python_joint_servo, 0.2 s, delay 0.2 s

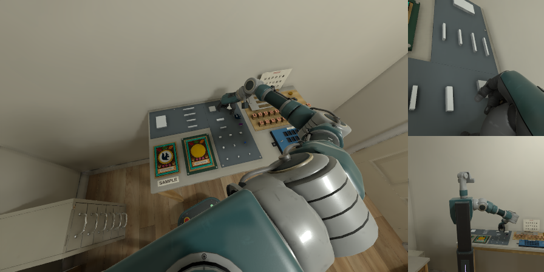R joints 19 61 -27 78 94 -55 -55, 511 -386 40, -1 0 -100, 71 70 0, 33, tips 15 14 125, 15 80 125, 6 43 74, -10 40 66, -22 39 60. Torso joints 786. Base. Head -28 60. Camera 111 -37 666, 44 -23 -87, -46 -89 0
arm.servo_j([0.333, 1.064, -0.475, 1.355, 1.642, -0.955, -0.962])
arm.gripper.move(0.033)
arm.move_thumb(0.015, 0.014, 0.125)
arm.move_index(0.015, 0.080, 0.125)
arm.move_middle(0.006, 0.043, 0.074)
arm.move_ring(-0.010, 0.040, 0.066)
arm.move_little(-0.022, 0.039, 0.060)
torso.move(0.786)
base.move(0.000, 0.000, 0.000)
head.move(-0.482, 1.055)

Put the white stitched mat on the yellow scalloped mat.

arm.servo_j([0.577, 0.923, -0.483, 0.927, 1.647, -1.120, -1.241])
arm.move_middle(0.006, 0.043, 0.073)
arm.move_little(-0.021, 0.039, 0.060)
